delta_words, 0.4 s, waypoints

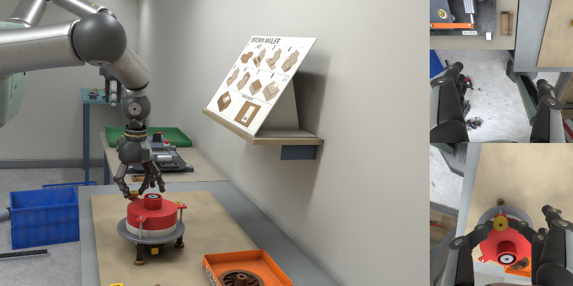R -190 416 1095, 1 100 0, 73 -1 69, 25, tips 0 -23 145, 23 77 145, 0 20 146, -23 78 145. L -376 260 1629, 0 100 0, 24 0 -97, 126, tips 0 76 145, 23 -74 147, 0 -74 147, -23 -74 147. Base. Camera 572, 2 23 97, 100 -8 0

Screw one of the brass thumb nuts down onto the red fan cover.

R left 1 tipnear 1 ccw 53 open 2t500499500i500502499m500502500r500502499 L right 0 tipaway 0 B500500500
